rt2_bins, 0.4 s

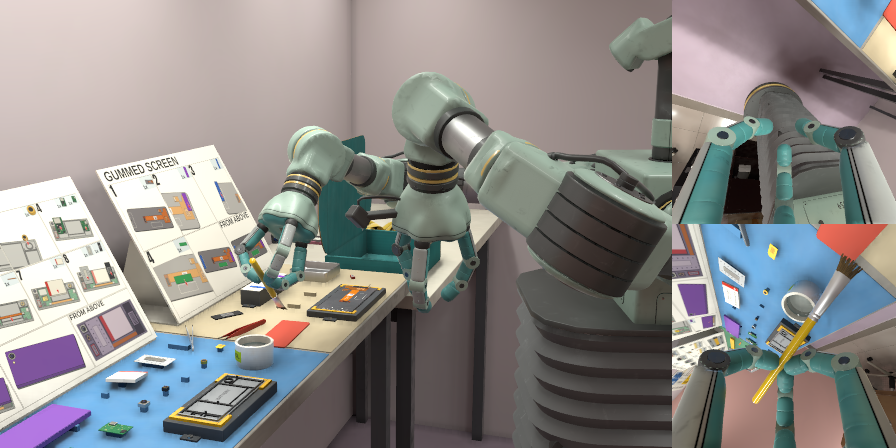R 618 48 123, 28 59 -76, -95 27 -13, 4, tips 0 -14 132, 6 6 130, -6 5 131. L 380 215 165, 0 -26 -97, 68 -71 19, 30, tips 0 23 147, 20 -12 146, -20 -11 146. Camera 416 1206 458, 8 -98 -20, -100 -8 -1

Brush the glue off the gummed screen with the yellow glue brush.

0 111 64 120 127 152 138 255 128 128 128 128 128 128 128 128 128 128 128 128 128 128 128 202 128 128 128 128 128 128 128 128 128
